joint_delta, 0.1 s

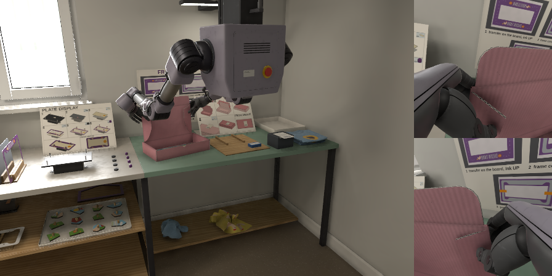R joints 46 2 53 43 -60 6, 732 -140 208, 1 71 -71, 100 0 2, 0, tips 14 46 120, 22 60 123, 5 59 125, -12 58 120, -30 59 109. L joints 43 3 59 44 -62 7, 719 152 209, 2 -71 -71, -100 0 -2, 28, tips 14 -23 125, 22 -65 126, 5 -66 125, -12 -66 122, -32 -68 110. Torso joints 589. Base. Camera -992 759 610, 82 -49 -29, -52 -86 -2

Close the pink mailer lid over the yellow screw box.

R501499499500499499500t504526485i498481491m500485493r500497499l500500500 L503493494493506502495t501494499i500503499m500500499r500505500l501506500 B500500500
